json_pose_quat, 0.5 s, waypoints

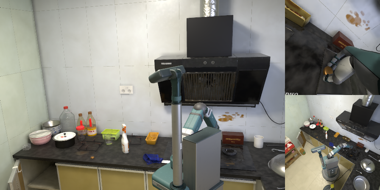R 221 -649 95, -1 0 -100, 23 -97 0, 27, tips 15 14 125, 22 56 126, 4 56 125. Base. Camera -853 1059 1041, 74 -62 -23, -65 -76 -5
{"arm": {"position": [0.221, -0.649, 0.095], "rotation": [0.002, -0.994, -0.113, 0.002], "gripper": 0.027, "thumb": [0.015, 0.014, 0.125], "index": [0.022, 0.056, 0.126], "middle": [0.004, 0.056, 0.125]}, "base": [0.000, 0.000, 0.000]}

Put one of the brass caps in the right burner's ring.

{"arm": {"position": [0.151, -0.743, 0.086], "rotation": [-0.002, -0.999, -0.053, 0.003], "gripper": 0.012, "thumb": [0.016, 0.033, 0.122], "index": [0.020, 0.044, 0.122], "middle": [0.004, 0.049, 0.122]}}
